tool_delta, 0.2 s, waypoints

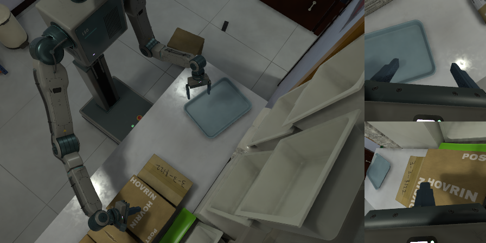R -125 1349 41, 70 67 24, -15 47 -87, 0. L 184 1368 666, 13 90 -41, -96 0 -29, 110. Camera 1614, 6 94 34, 100 -7 0

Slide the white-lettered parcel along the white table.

R504503499508505517501 L500500500500500500500
